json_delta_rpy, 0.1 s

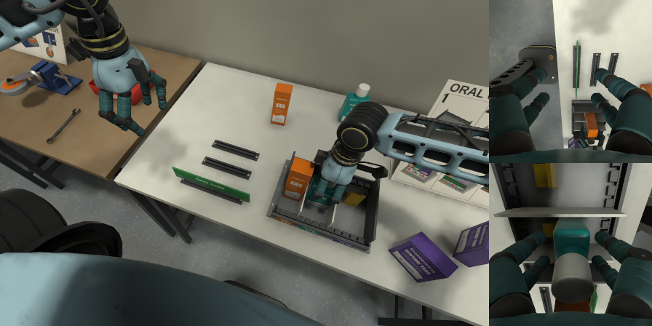R 445 -66 958, 0 -1 -100, -100 -1 0, 59, tips 19 -38 131, 19 38 131, -19 37 131, -19 -37 131. L 348 331 1155, 0 0 -100, 100 -1 0, 57, tips 19 37 131, 19 -37 131, -19 -37 131, -19 37 131. Base. Head 22 57. Camera 119 27 1481, 50 20 -84, 37 -93 0

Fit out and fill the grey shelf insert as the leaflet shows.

{"right": {"position": {"x": -1.2, "y": -5.7, "z": 17.6}, "rotation": {"roll": -0.1, "pitch": 0.1, "yaw": -1.0}, "grip": 0.59}}
